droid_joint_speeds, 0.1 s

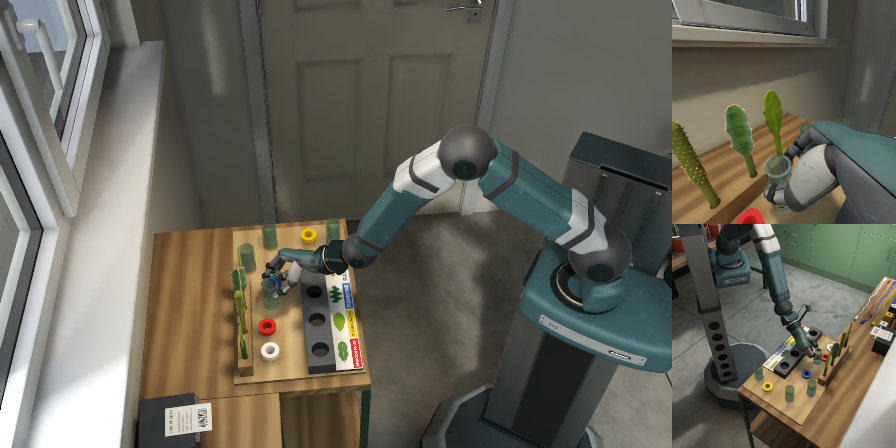R joints 72 48 107 -31 60, 295 -613 95, 65 -32 -69, -44 -90 0, 17, tips 15 25 124, 15 70 125, 6 44 69. Torso joints 710. Base. Camera 1089 19 1358, -60 -35 -72, -50 87 0

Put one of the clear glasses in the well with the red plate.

[-0.16, -0.39, 0.58, -0.19, -0.03, 0.98, 0.000, 0.000, 0.000, 0.000, 0.000, 0.000, 0.000, 0.000, 0.000, 0.000, 0.000, 0.000, 0.00]
